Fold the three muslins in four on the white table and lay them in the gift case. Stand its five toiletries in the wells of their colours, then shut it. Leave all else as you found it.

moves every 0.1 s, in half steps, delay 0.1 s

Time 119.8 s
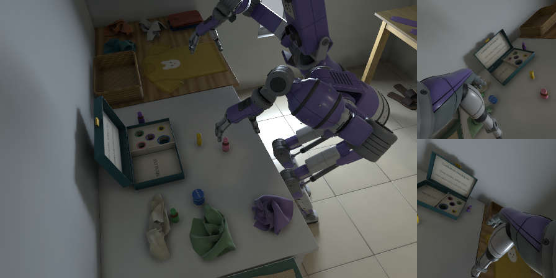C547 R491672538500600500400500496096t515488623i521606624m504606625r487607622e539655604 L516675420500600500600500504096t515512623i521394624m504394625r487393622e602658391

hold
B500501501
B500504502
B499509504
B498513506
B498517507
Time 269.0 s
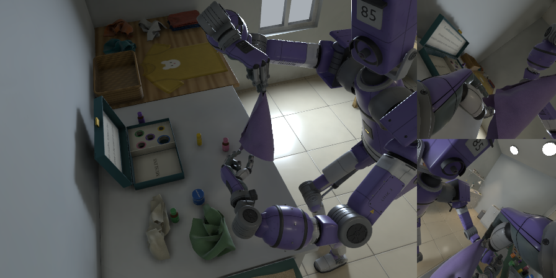C547 R531634420524594475564465431000t514541624i517552626m506545563r490543556e532646490 L520689407551500586586500449015t515474625i515432626m506457574r490460566e589705354

hold
hold
hold
Lt500494500i500505500
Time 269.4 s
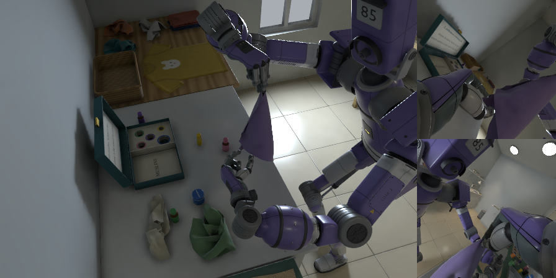C547 R531634420524594475564465431000t514541624i517552626m506545563r490543556e532646490 L520689407551500586586500449015t515474625i515432626m506457574r490460566e589705354

Li500506500
Lt500494500i500506500
Lt500495500i501506500
Lt500495500i501506500
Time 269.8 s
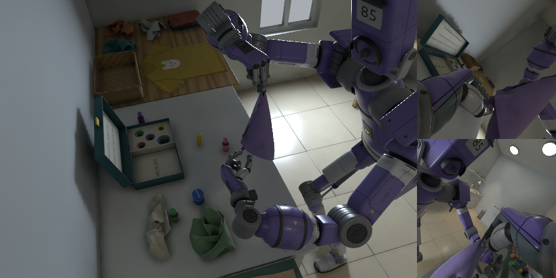C547 R531634420524594475564465431000t514541624i517552626m506545563r490543556e532646490 L520689407551500586586500449006t515468625i515437626m506457574r490460566e589705354

Lt500495500i501506500
Lt500495500i500506500
Lt500495500i501506500
Lt500496499
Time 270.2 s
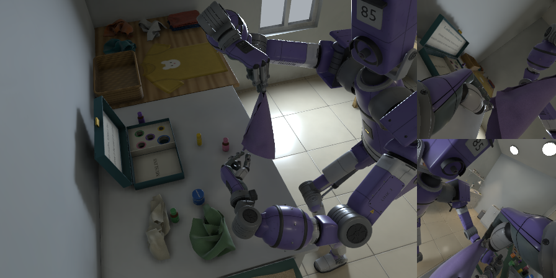C547 R531634420524594475564465431000t514541624i517552626m506545563r490543556e532646490 L520689407551500586586500449000t515462625i516444626m506457574r490460566e589705354

Lt500494498i501508498m500500499r500500499
Lt501490496i502511496m500500497r500500497
Lt501494498i501506498
Lm500500497r500500497
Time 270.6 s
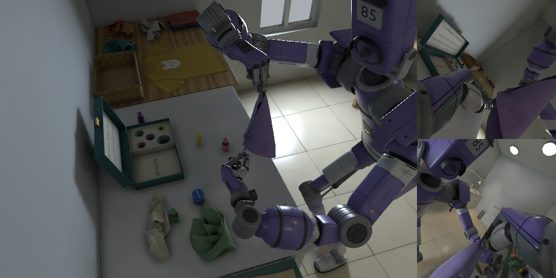C547 R531634420524594475564465431000t514541624i517552626m506545563r490543556e532646490 L520689407551500586586500449000t515459624i517449626m506457573r490460565e589705354

Lt500495499i500505499m500500497r500500497
Lm500500497r500499498
R499504502 L492500497496500502500i501505498
R498518506502502501500 L474496488488498507500t501496498i501503499
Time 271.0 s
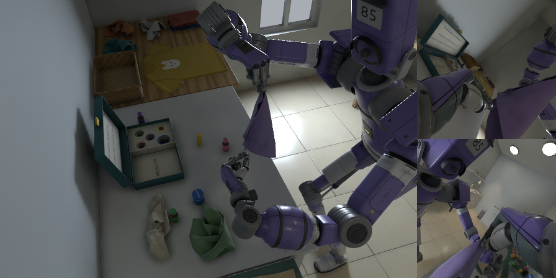C547 R531634420524594475564465431000t514541624i517552626m506545563r490543556e532646490 L520689407551500586586500449000t515460625i517449625m506456569r490459561e589705354

R498528511502504504500 L460494481482494510500t500497499i500499500m500500502r500500501
R496530514502506504500 L456494479481494511500m500500503r500501503
R497530515502506501500 L462492478479494510500t500496499i500499500m500500504
R496530517502504501500 L471490479479494510500r500500502
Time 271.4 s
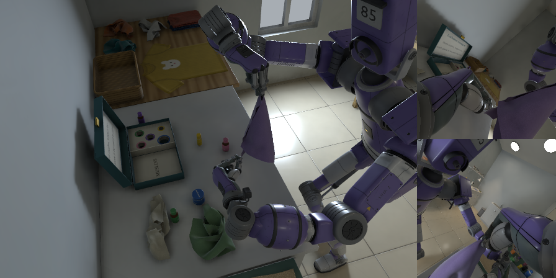C547 R530639422521595475563468429000t514541624i517552626m506545563r490543556e532649494 L513689403548513587587500451000t514461625i517450625m506457570r490459562e583699354

R494528517503504502500 L479490477478492512500m500500502r500500502
R491528518503508502500 L486488477477488514500
R487528520503510502500 L493484474475484513500
R480528523503510502500e505508532 L495480471475484513500t500496499
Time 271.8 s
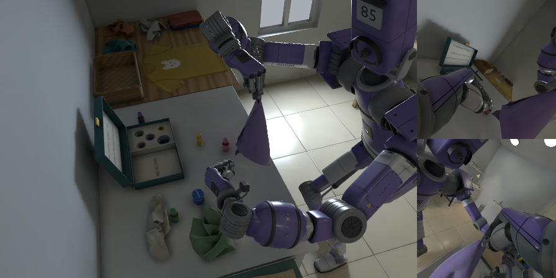C547 R529645426519595476560470426000t514541624i517552626m506545563r490543556e533654499 L507687398541531586590501457000t514461625i518450625m506457573r490460565e581692351

R474528521503510502500 L496478469475484513500
R469528523503510502500 L499476468472484513500i499498500e522476462
R467526522503510502500 L503474469472484513500t500497499e522474462
R466524519505512503500 L505474474475486513500i500498500e523478467
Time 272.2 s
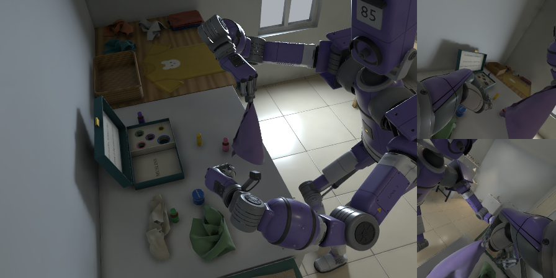C547 R523652431515596477554473421000t514541624i517552626m506545563r490543556e534656505 L506683391526552581595502468000t514461625i517450625m506457573r490460565e585688343

R469522515505512503500 L506474480475484513500
R471520512503510502500 L507474485475484510500t500496499i500499500
R472518510503510502500 L508474488475484505500i500499500
R471518512503510502500 L511472490473482504500
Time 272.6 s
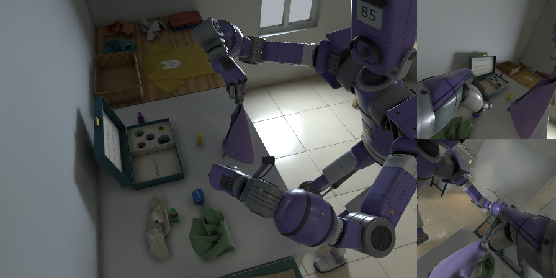C547 R516657434512597479548476416000t514541624i517552626m506545563r490543556e535658508 L507678386512568572598505479000t514461625i517450625m506457573r490460565e589683336

R472516510503510502500 L513470494473480504500
R471514508503510502500 L515470495473480504500t500497499
R468514505503510502500 L518470498473482504500i500498500
R468514505503508502500 L521466501472482503500
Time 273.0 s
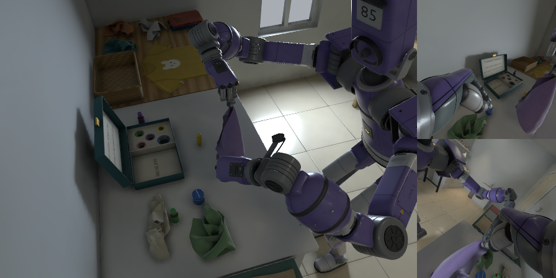C547 R510660436509598481541479411000t514541624i517552626m506545563r490543556e535658509 L509673384500582557600506493000t514461625i517450625m506457573r490460565e592677332

R468512505503508502500 L524466504473482501500i500499500
R467510503503510502500 L524466506475482503500
R474508500503508502500 L522472507479484503500
R487504499503504502500 L512486503489492502500
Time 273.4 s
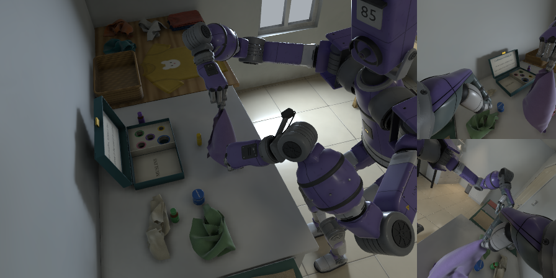C547 R502663437507598483535481408000t514541624i517552626m506545563r490543556e534658508 L514666384491592539600508506000t514461625i518450625m506457573r490460565e591669330

R496502500502502501500
L500500500
hold
hold
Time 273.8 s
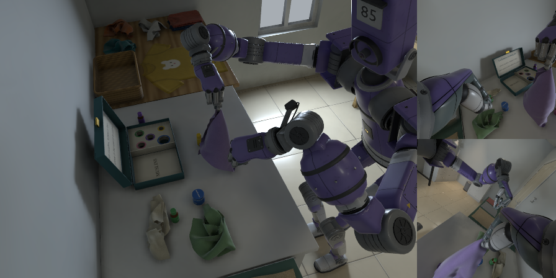C547 R501664437506598484534483407000t514541624i517552626m506545563r490543556e534657507 L515664384488593534599509509000t514461625i518450625m506457573r490460565e591667330

hold
hold
Li500498500
hold
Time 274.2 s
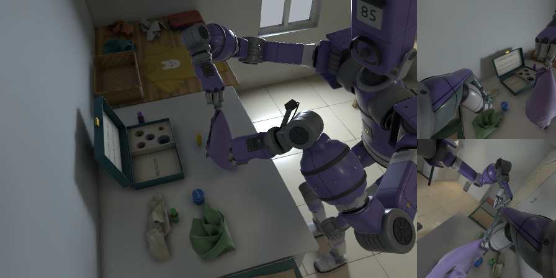C547 R501664437506598484534483407000t514541624i517552626m506545563r490543556e534657507 L515664384488593534599509509000t514461625i518450625m506457573r490460565e590667330

hold
hold
hold
hold
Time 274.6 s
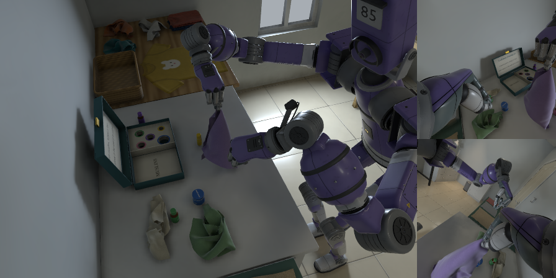C547 R501664437506598484534483407000t514541624i517552626m506545563r490543556e534657507 L515664384488593534599509509000t514461625i518450625m506457573r490460565e590667330

hold
hold
hold
hold
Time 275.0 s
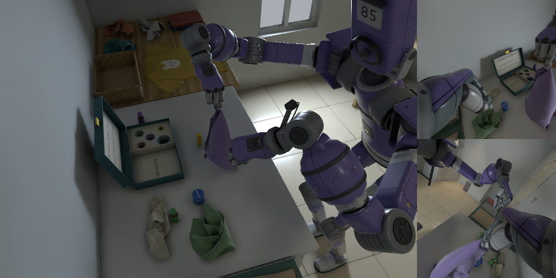C547 R501664437506598484534483407000t514541624i517552626m506545563r490543556e534657507 L515664384488593534599509509000t514461625i518450625m506457573r490460565e590667330

hold
hold
hold
hold
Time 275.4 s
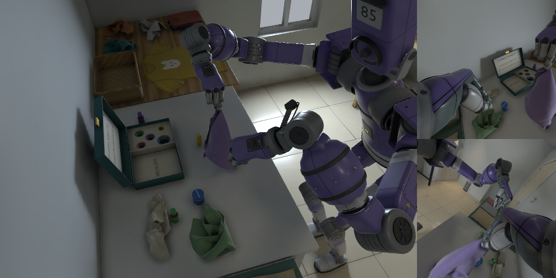C547 R501664437506598484534483407000t514541624i517552626m506545563r490543556e534657507 L515664384488593534599509509000t514461625i518450625m506457573r490460565e590667330

hold
hold
hold
hold
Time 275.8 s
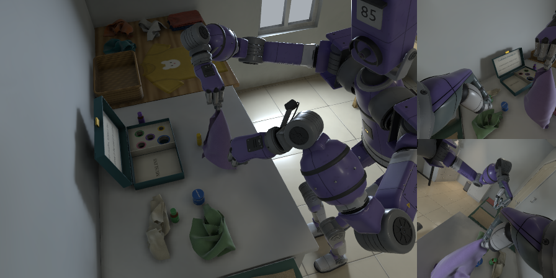C547 R501664437506598484534483407000t514541624i517552626m506545563r490543556e534657507 L515664384488593534599509509000t514461625i518450625m506457573r490460565e590667330

hold
hold
hold
hold
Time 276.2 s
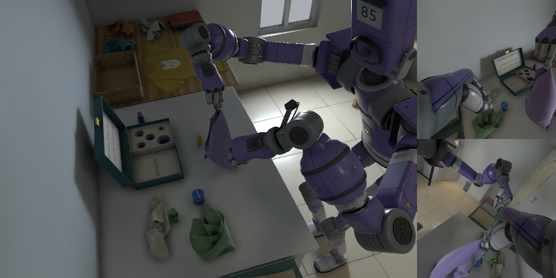C547 R501664437506598484534483407000t514541624i517552626m506545563r490543556e534657507 L515664384488593534599509509000t514461625i518450625m506457573r490460565e590667330

hold
hold
hold
hold
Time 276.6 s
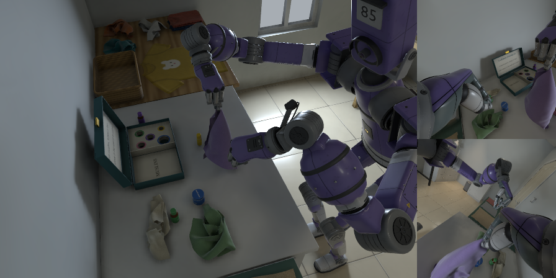C547 R501664437506598484534483407000t514541624i517552626m506545563r490543556e534657507 L515664384488593534599509509000t514461625i518450625m506457573r490460565e590667330

hold
hold
hold
hold
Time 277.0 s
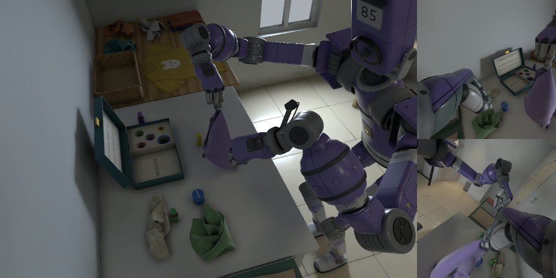C547 R501664437506598484534483407000t514541624i517552626m506545563r490543556e534657507 L515664384488593534599509509000t514461625i518450625m506457573r490460565e590667330

hold
hold
hold
hold
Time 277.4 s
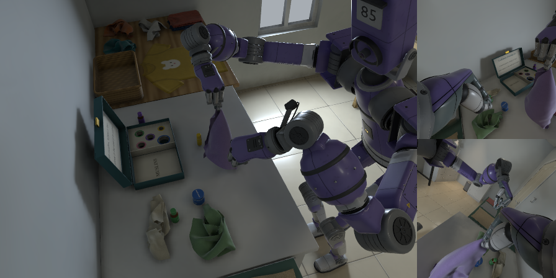C547 R501664437506598484534483407000t514541624i517552626m506545563r490543556e534657507 L515664384488593534599509509000t514461625i518450625m506457573r490460565e590667330

hold
hold
hold
hold
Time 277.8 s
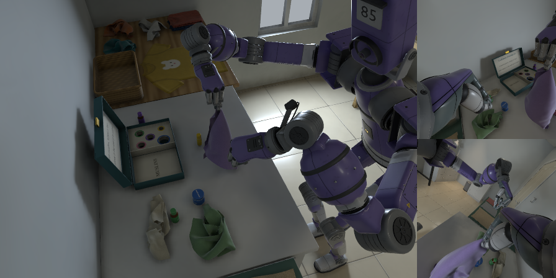C547 R501664437506598484534483407000t514541624i517552626m506545563r490543556e534657507 L515664384488593534599509509000t514461625i518450625m506457573r490460565e590667330

hold
hold
hold
hold
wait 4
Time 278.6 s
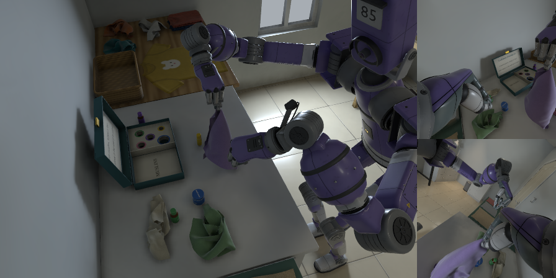C547 R501664437506598484534483407000t514541624i517552626m506545563r490543556e534657507 L515664384488593534599509509000t514461625i518450625m506457573r490460565e590667330

hold
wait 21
R502482497498498499500 L494508491511506498500t500498499i500497501
R505466492497494498500 L489518484524514496500t500504500i499491502
R508462488497492498500 L489522481528516497500t500515500i498479503m500500501
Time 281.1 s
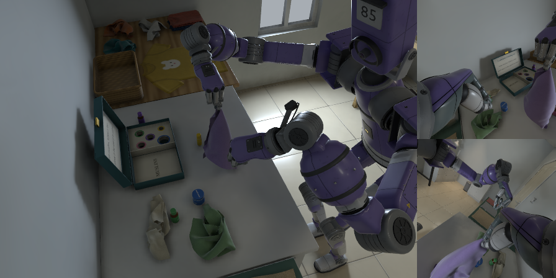C547 R501662437506598483534482408000t514541624i517552626m506545563r490543556e534657506 L515664384490592537599508507000t514461625i518449626m506457573r490460565e591668330

R509464489496494500500 L488520482527516499500t500520500i498479500r500500501
R513464491496494500500 L488520485528516497500i498482499
R514466490497494498500 L489522488528516497500
R515468488498494499500 L489524491530516498500i499497499
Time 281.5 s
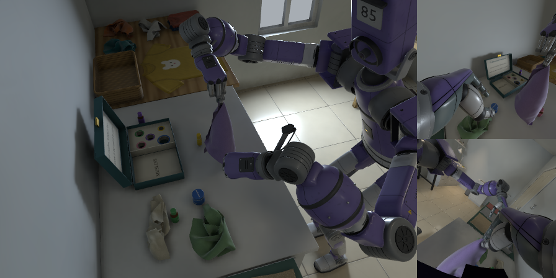C547 R503654435508598480539479410000t514541624i517552626m506545563r490543556e533653503 L512668381498583556600505496021t514479624i516429627m506457574r490460566e594674330

R515470488498494499500e501480491 L491524492528514497500t501500500i500500499
R515474488497492498500 L494522494527514496500
R518474488497492498500 L497522498528516494500
R519476486497490498500 L496524500526516493500t500499500
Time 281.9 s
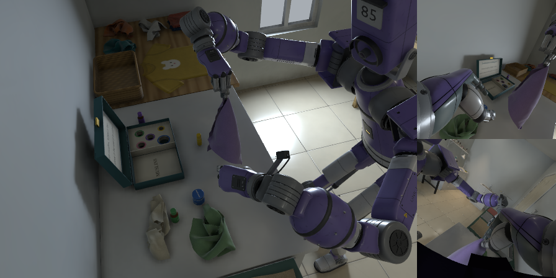C547 R506647432510597479543477413000t514541624i517552626m506545563r490543556e533648500 L511673380507568573599505485024t515481624i515426626m506457574r490460566e594681332

R521478485495490497500 L496524502524514492500i500501500
R524478485495488497500 L496524502524514489500
R528478487497488498500 L496524507524514489500
R529480485497488498500 L495522508524514489500
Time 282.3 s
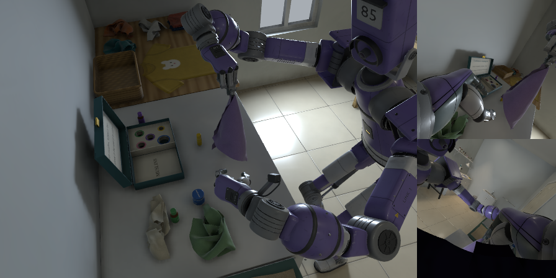C547 R511642429514596477549473417000t514541624i517552626m506545563r490543556e533647496 L511677380520552583597503475023t515480624i515426625m506457574r490460566e591686336

R532480483497488498500 L495524511524514489500
R535482482497488498500 L496524514524514489500
R537482483496488495500 L496524514522514488500
R540484483496488495500 L495524516522514488500
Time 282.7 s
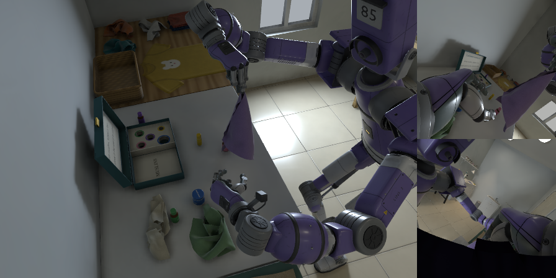C547 R519638425517596476556470423000t514541624i517552626m506545563r490543556e533646493 L510682383533534588594501465023t515480624i515427625m506457574r490460566e586689342

R541486481497488498500 L495524518523514491500
R544488481497488498500e499500490 L498526522524516489500
R541488481495490497500e500502496 L498524522521514490500
R525492490497494498500 L499514513513508494500
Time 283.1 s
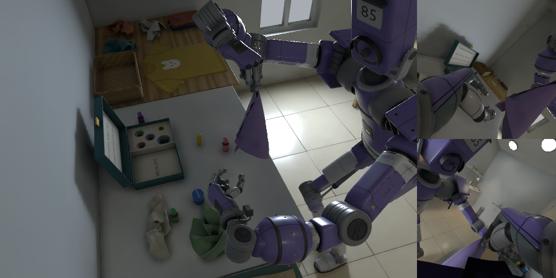C547 R528634421522594475562467429000t514541624i517552626m506545563r490543556e532646490 L510686387545515588589500454023t515480624i515427625m506457574r490460566e580690349

L500504504
R501500498
hold
hold
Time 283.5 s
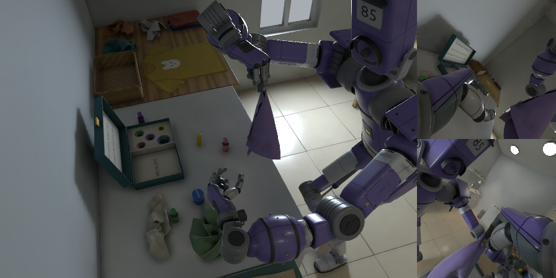C547 R531633420523594475564466431000t514541624i517552626m506545563r490543556e532646490 L510688389548508587587501451023t515480624i515427625m506457574r490460566e578691352

hold
hold
hold
hold
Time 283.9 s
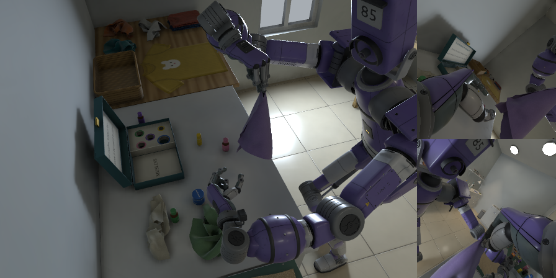C547 R531633420523594475564466431000t514541624i517552626m506545563r490543556e532646490 L510688389548508587587501451023t515480624i515427625m506457574r490460566e578691352

hold
hold
hold
hold
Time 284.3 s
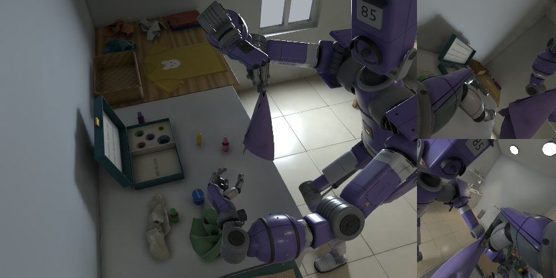C547 R531634420523594475564466431000t514541624i517552626m506545563r490543556e532646490 L509688389548509587587501451023t515480624i515427625m506457574r490460566e578691352

hold
hold
hold
hold
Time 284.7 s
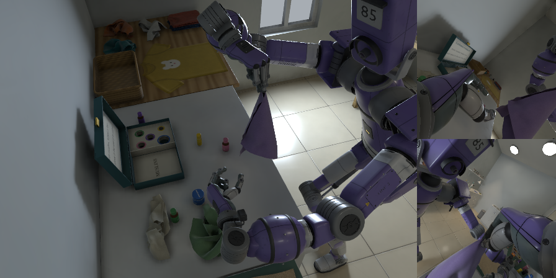C547 R531634420523594475564466431000t514541624i517552626m506545563r490543556e532646490 L509688389548509587587501451023t515480624i515427625m506457574r490460566e578691352

hold
hold
hold
hold
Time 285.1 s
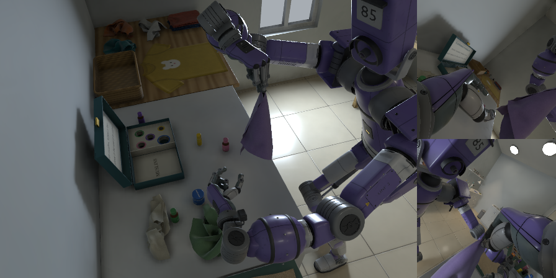C547 R531634420523594475564466431000t514541624i517552626m506545563r490543556e532646490 L509688389548509587587501451023t515480624i515427625m506457574r490460566e578691352

hold
hold
hold
hold
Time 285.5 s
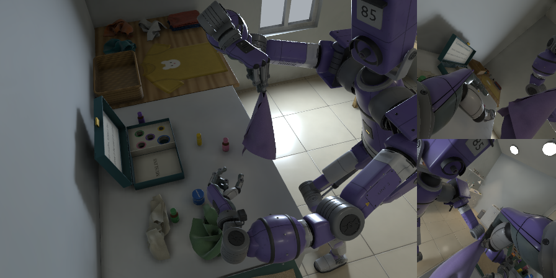C547 R531634420523594475564466431000t514541624i517552626m506545563r490543556e532646490 L509688389548509587587501451023t515480624i515427625m506457574r490460566e578691352

hold
hold
hold
hold
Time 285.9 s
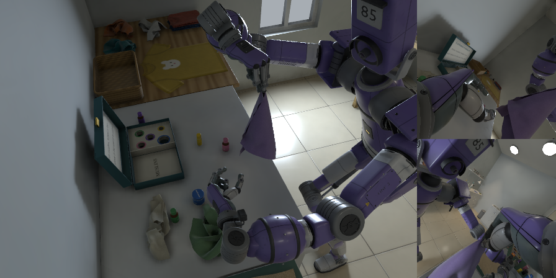C547 R531634420523594475564466431000t514541624i517552626m506545563r490543556e532646490 L509688389548509587587501451023t515480624i515427625m506457574r490460566e578691352

hold
hold
hold
hold
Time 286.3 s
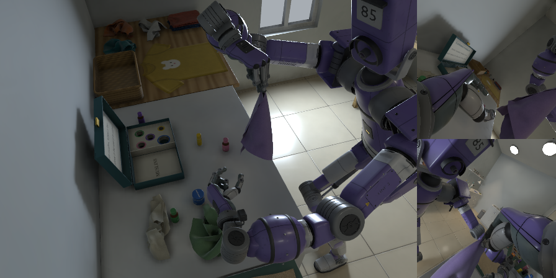C547 R531634420523594475564466431000t514541624i517552626m506545563r490543556e532646490 L509688389548509587587501451023t515480624i515427625m506457574r490460566e578691352

hold
hold
hold
hold
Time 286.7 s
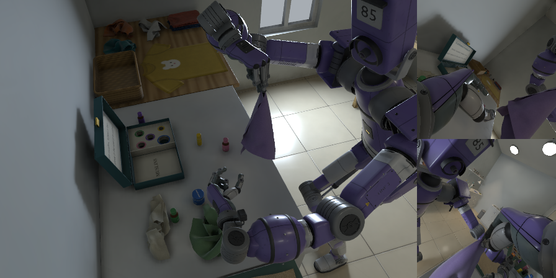C547 R531634420523594475564466431000t514541624i517552626m506545563r490543556e532646490 L509688389548509587587501451023t515480624i515427625m506457574r490460566e578691352

hold
hold
L505506525501500498500t500496500i500504500
L512510548r500500499
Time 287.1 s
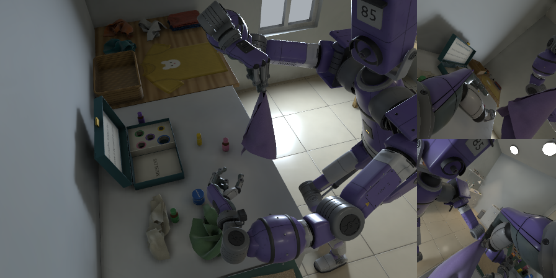C547 R531634420523594475564466431000t514541624i517552626m506545563r490543556e532646490 L509688389548509587587501451023t515480624i515427625m506457574r490460566e578691352

L515512555504500498500t500499500i500502500r500500499
L515510550506500499500t500498500i500503500e521532504
L516510546504500498500t500499500i499500500r500500501
L514508540504500498500r500500501
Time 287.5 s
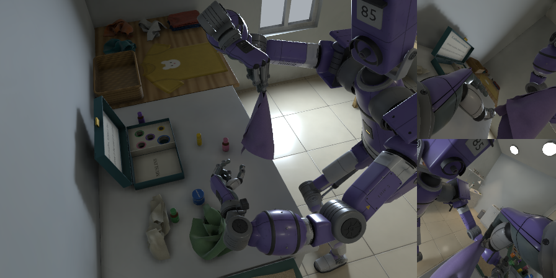C547 R531634420523594475564466431000t514541624i517552626m506545563r490543556e532646490 L512690400549506587587501451018t515477624i516430625m506457574r490460565e583698354

L516504539
L516502534
L515502531
L515502529
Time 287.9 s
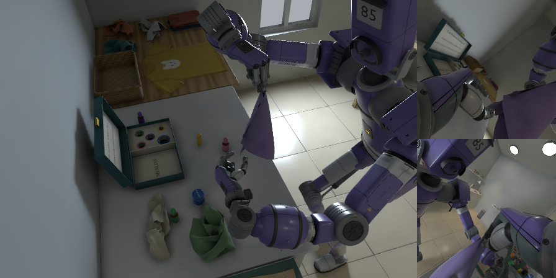C547 R531634420523594475564466431000t514541624i517552626m506545563r490543556e532646490 L516691408549504587587501451018t515476624i515430625m506457574r490460566e586703355

L515502524501500498500
L514502519
L510500511
hold
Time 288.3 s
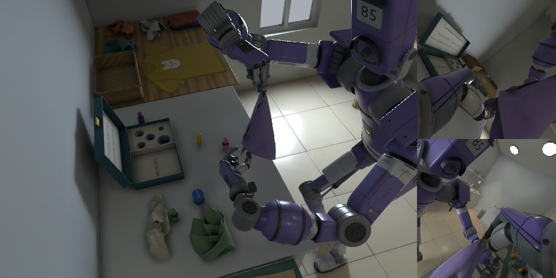C547 R531634420523594475564466431000t514541624i517552626m506545563r490543556e532646490 L519692414549503587587500451018t515476624i515430625m506457574r490460566e589707355

L500500500
hold
hold
hold
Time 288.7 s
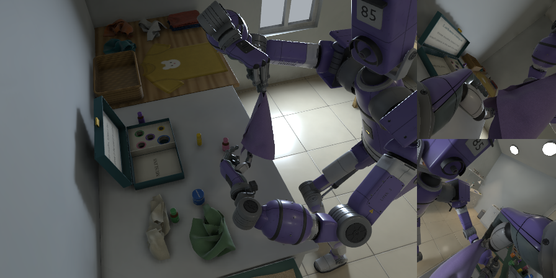C547 R531634420523594475564466431000t514541624i517552626m506545563r490543556e532646490 L519691414549503587587500451018t515476624i515430625m506457574r490460566e590707355

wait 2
Lt500498500i500503500
Lt500495500i500506500
hold
Lt500496500i501506500
Lt500496500i501506500
Lt500496500i501506500
